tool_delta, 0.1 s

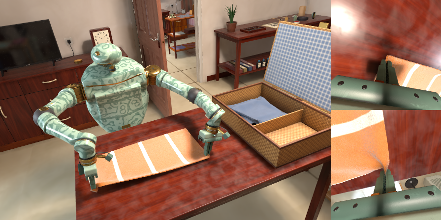R -392 752 687, -8 99 -15, 40 -10 -91, 3. L 125 788 875, -22 95 -20, -85 -29 -43, 3. Base. Camera 1596, -5 51 86, 99 10 0

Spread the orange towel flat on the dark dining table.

R501501493500486498498 L500501500505500503498 B500500500
